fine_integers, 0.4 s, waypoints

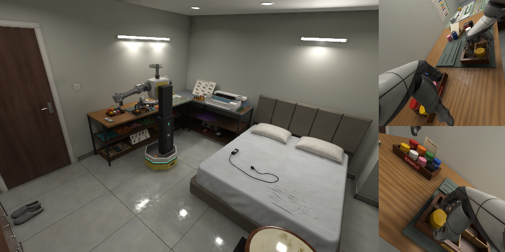R 433 110 74, 0 3 -100, 100 8 0, 57, tips 13 14 134, 25 88 136, 7 87 136, -11 44 66. L 490 361 182, 0 0 -100, -69 72 0, 104, tips 9 10 133, 25 -112 135, 6 -113 135, -11 -113 131. Base. Camera -1954 1803 1179, 55 -72 -43, -78 -63 5
43346,10990,7441,-21204,-22912,-338,5737,1258,1387,13380,2529,8771,13575,685,8717,13553,-1059,4423,6604,49005,36089,18241,11755,-29103,1,10370,877,994,13308,2488,-11244,13485,649,-11258,13531,-1136,-11325,13129,0,0,0

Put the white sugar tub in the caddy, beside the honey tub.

48535,-3539,9941,-21730,-22534,-143,6804,1202,862,13391,2533,9325,13573,680,9309,13552,-1059,4328,7044,49015,36062,18253,11758,-29109,1,10370,877,986,13311,2493,-11248,13484,651,-11251,13532,-1137,-11325,13128,1,-4,1
